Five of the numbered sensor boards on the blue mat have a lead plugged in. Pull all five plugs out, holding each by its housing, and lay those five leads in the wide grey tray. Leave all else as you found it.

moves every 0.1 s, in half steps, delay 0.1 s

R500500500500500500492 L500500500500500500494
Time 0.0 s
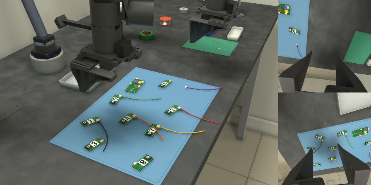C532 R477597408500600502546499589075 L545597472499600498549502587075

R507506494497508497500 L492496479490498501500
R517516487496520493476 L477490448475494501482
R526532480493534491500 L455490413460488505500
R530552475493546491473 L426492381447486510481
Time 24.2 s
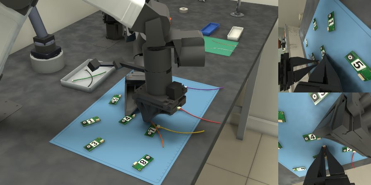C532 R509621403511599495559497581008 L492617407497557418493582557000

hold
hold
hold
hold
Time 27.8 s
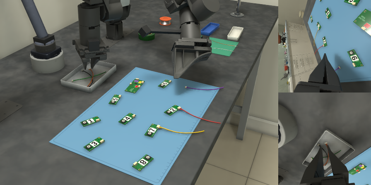C532 R465614467498600497592502538018 L526605431499557418493582557000

R559422397499452496500
R574466376496444499500
R575498365492440502500
R574510361491438507500
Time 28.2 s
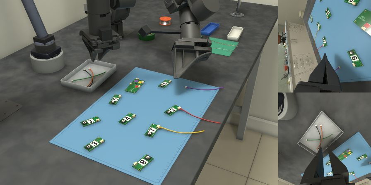C532 R476606453502600499585499552018 L526605431499557418493582557000

R573516364492438508500
R571516366494438510500
R569512367494440510500
R565510368496440509500 L502504493501502502500
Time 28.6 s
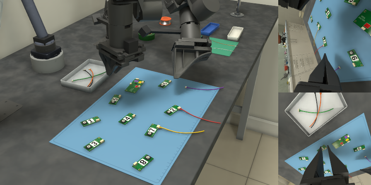C532 R489608434500600497572502569018 L526605431499557418493582557000

R561510369497442511500 L507498471498490501500
R559510368497444513500 L507490442496476499500
R560512371497446513500 L496488410494464500500
R564516377497450513500 L480488381491458498500
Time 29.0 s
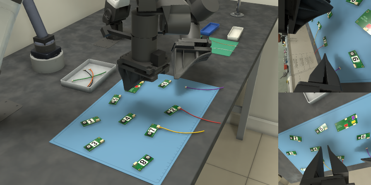C532 R499608418500600497559502581018 L525605429501558418491581557000

R562526386498456509500 L465492364492456500500
R559538399498464507500 L462494361490458501500
R549548414498474507500 L463502365489460499500
R543552430497484505500 L464512377489466499500
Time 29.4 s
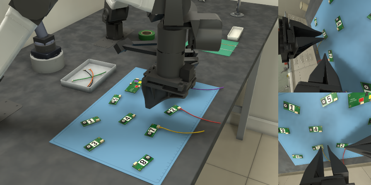C532 R511611403501600497545502589018 L515605412510557419484582555000

R540550448499492502500 L468526399491476498500
R537542461498498499500 L474536422494484500500
R530532473497500497500 L486534448496490501500
R522522482 L494526464498494501500
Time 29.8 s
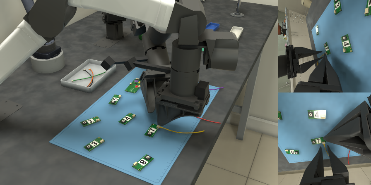C532 R517617396502600496542502591018 L506610399516556419481583553000

hold
hold
L509494479
hold
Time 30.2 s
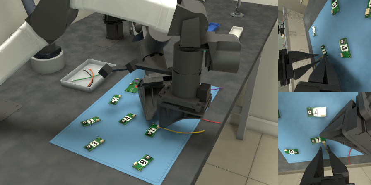C532 R518618395502600496543502590018 L505612398516557419480582554000

R513514488 L508498483496498499500
R515502496502502491500 L513502480495500497500
R517498502505506488500 L520506476493504496500
R507526504507506494500 L521514471
R495554505507506502500 L520522474
R490554503506506507500 L513534486499504498500
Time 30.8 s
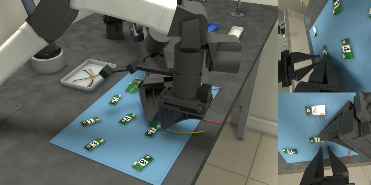C532 R519619396504600497543501590018 L507613397516556419481582553000

R492544500504506507500 L505550503504504501500
R478538504506506513500 L497580526519504503500
R461534509508506521500 L493616550535504505500
R448524514509504526500 L490640569545502506500
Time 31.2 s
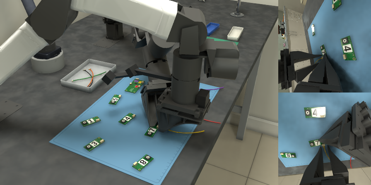C532 R517621396502600498543501590018 L508616396516556419481583553000

R439514521510502530500 L489654580552502508500
R439514521 L490656584
R439514521
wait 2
R448490521508500523500
R454470523507498517500
R456466522506496515500
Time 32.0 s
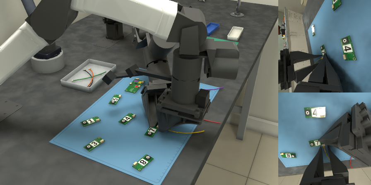C532 R517621397501600498543501590018 L508617396515556419481582553000

R458466520
L489654582
hold
R464468518505498511482
hold
R464468520
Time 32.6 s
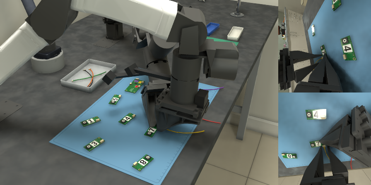C532 R516620397500600498542502591008 L508617396515556419481582553000

hold
R469468517507498509500 L487654582
R497464505501500496500 L477654583555504510500
R529458492497502480500 L465654584557506511500
R563456481493510467500 L457652584556508514500
R590456473490514455500 L452650584556510514500
R595464468488504456500 L457650584
R594474466486490456500
R590474467488486458500
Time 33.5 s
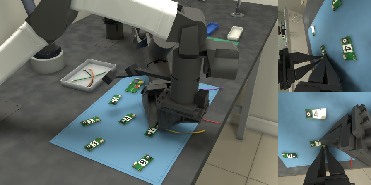C532 R521620395507600496544501590008 L506617396514556418481582553000

hold
R535480478493490481500
L459650586
hold
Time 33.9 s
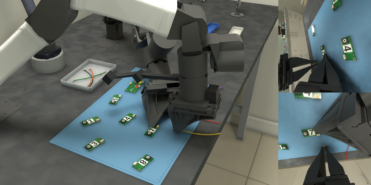C532 R526620393515599494539499592008 L506617396514556418481582553000

hold
hold
R493456498496500499500 L464604564542508509500
R472432512497500505500 L469556546529510507500
R462398519498492507500 L478510533518510503500
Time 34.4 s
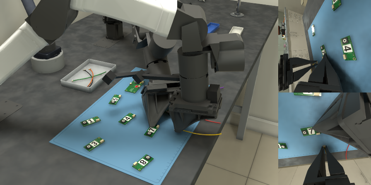C532 R526620393516599494538499592008 L506616396514556418481582553000

R458370528497484503500 L489466528509512502500
R454366550499472496500 L504434551502522499500
R445378577502460491500 L523408575492530494500
R433410597503454487500 L540400593482534488500
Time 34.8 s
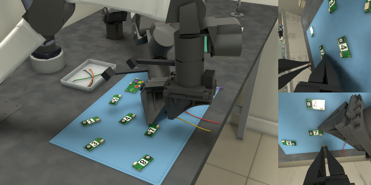C532 R521607398514599495532500595008 L507612399510557418484582555000

R419452605502452491500 L554416607477534485500
R407484606503454495500 L548456622487534489500
R404498603503456497500 L532494632495536495500
R400498602503456497500 L526506632498536499500
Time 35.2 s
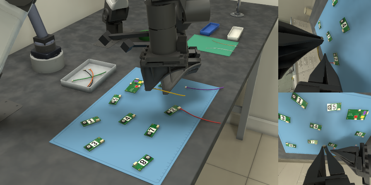C532 R506603414512599498511500599008 L519603415505552414492586551000

R395490601503458497500 L527502627498532499500
R394484604503462497500 L529494612
R392484604504466499500 L528488594497518497500
R389488603504466501500 L519486567498510499500
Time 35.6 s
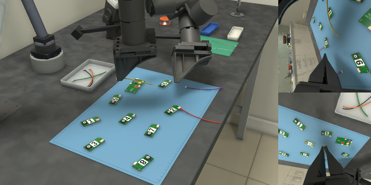C532 R488603428509600500490501599008 L528605432499552414496586552000

R387492604504468501500 L511488547498504499500
R392498606508470498500 L498490532
R404508609511472495500
R424544600511480495500
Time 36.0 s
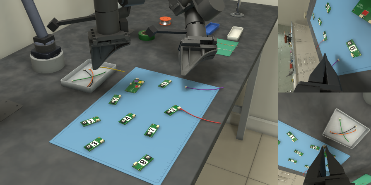C532 R473603441506600501473501596008 L531605436500551414496586551000

R446582583510488497500
R464600551504496501500
R477598523502500501500
R485584504499502504500
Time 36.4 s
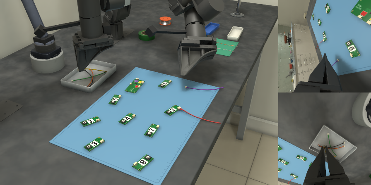C532 R462613451505600502464499593008 L531605436499551414497586551000

R484564494496502507500
R489542497
R494528500
hold
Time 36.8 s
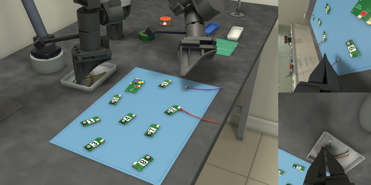C532 R461619450502600501464500593008 L531605436499551414497586551000

hold
hold
R487492499501502504510
R481470497502502506500
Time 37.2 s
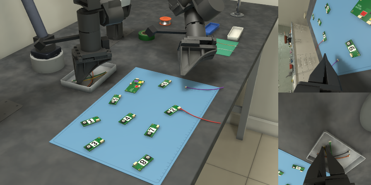C532 R461619450503600501464500593016 L531605436499551414497586551000

R475446486498504509500
R482424472496508509500
R516402460496514499500
R555394450497522488500
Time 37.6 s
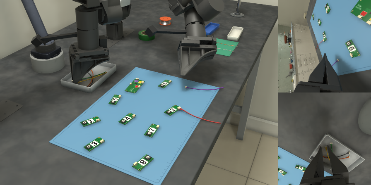C532 R459614447499600498465501594018 L531605436499551414497586551000

R583424440497536482500
R594464433495546483500
R599496429493552483500
R605512430495556483500
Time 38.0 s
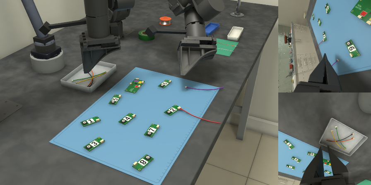C532 R470606440505600499480502598018 L531605436499551414497586551000

R614518431497558482500
R620520430497560482500
R619514428497562482500
R616510431495562483500
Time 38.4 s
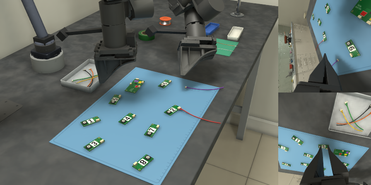C532 R483608429509599495507505600018 L531605436499551414497586551000

R605506438494562487500
R597506444492562494500
R595508453493564496500
R594510456492566500500 L491488507
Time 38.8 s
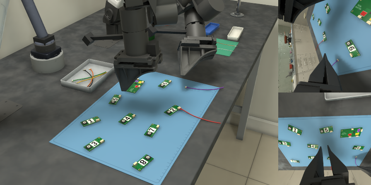C532 R498609421513599491534504594018 L531605436499551414497586551000

R598512456492568500500 L498492484498496499500
R602516457491566498500 L500496456495492497500
R601524462493560498500 L493496429495490497500
R590534467493548498500 L485500407493488496500
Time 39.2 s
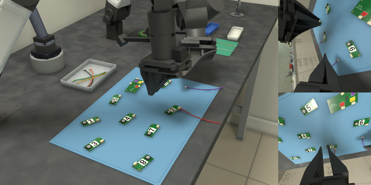C532 R517609415515598485561503579018 L529605434500551414496586551000

R573544472496534501500 L478510396493492496500
R553550475497520505500 L475520403493492498500
R536546480 L483528422494494500500
R524538483498506507500 L488530441496494499500
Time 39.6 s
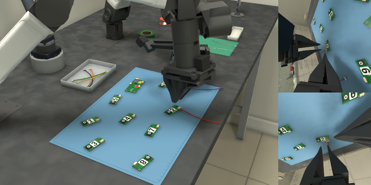C532 R528613413516597483570501571018 L523608423499550414497586550000

R513528486497506505500 L497526459498496501500
R505520488 L503518472
L509506479498496499500
hold
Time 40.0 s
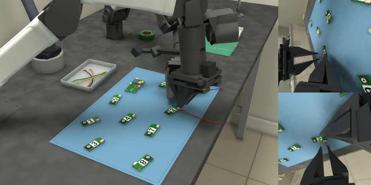C532 R531616413516597483570501571018 L520613419498551414495586551000

hold
hold
R487520497506500513500 L514500475
R479526506512496520500 L516506469495496495500
R481534507517494522500 L520514461496498493500
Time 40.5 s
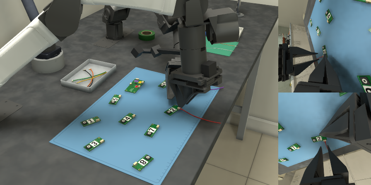C532 R531616413516597483570501571018 L520613419498551414496586551000

R488542508519494524500 L520524459495500491500
R495546504517496518500 L517528464
R502542499511498511500 L512532476500500492500
R505514496508498500500 L504554499512498497500
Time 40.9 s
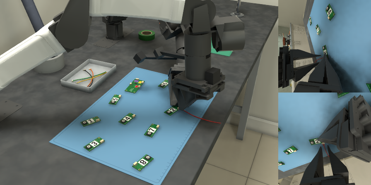C532 R532619414511599490569500572018 L522616416499551414497586551000

R512484497506498492500 L497582519525496499500
R496478501506498498500 L489616544538494504500
R477480508508498506500 L484644562550494507500
R468476521513496511500 L483648567552494508500
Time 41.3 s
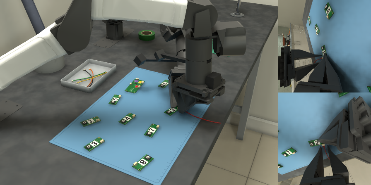C532 R532620414510599492569499572018 L522617415499551414497586551000

R462472529514496513500 L483648567
R464470528513496511500 L483646567
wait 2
R472472520511498509482
hold
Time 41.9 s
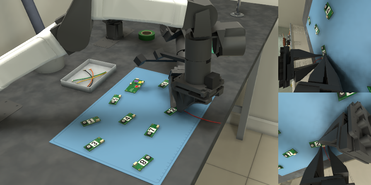C532 R530620415508599494569499573018 L522618416499551414497586551000

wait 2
R478470518510498506500 L482644569553492510500
R503462503504500493500 L470648579554494516500
R530452488497504480500 L458650588558498521500
R558448470491514467500 L450648590559500525500
R577448456485520461500 L444648592557502528500
R576458452484508463500 L444646590
